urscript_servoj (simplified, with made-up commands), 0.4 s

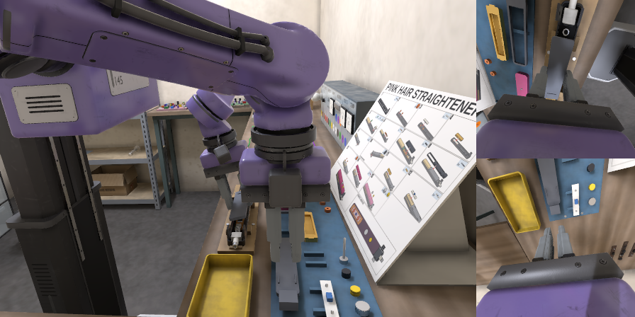R joints 116 73 50 116 64 87 -74, 438 -336 121, 0 0 -100, 100 -3 0, 13. L joints 89 5 68 108 44 86 -7, 353 -66 53, 21 -1 -98, -98 2 -21, 33. Torso joints 784. Base. Camera 423 -661 348, -10 94 -32, 99 9 -7
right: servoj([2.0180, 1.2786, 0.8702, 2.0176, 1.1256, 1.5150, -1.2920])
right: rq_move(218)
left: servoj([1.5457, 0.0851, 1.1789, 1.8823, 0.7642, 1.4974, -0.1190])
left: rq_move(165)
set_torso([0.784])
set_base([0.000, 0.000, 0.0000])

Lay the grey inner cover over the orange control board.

right: servoj([2.0193, 1.2805, 0.8699, 2.0201, 1.1241, 1.5161, -1.2916])
left: servoj([1.5042, 0.1147, 1.2259, 1.8014, 0.9286, 1.4830, -0.2763])
left: rq_move(255)
set_base([0.000, 0.000, -0.0002])
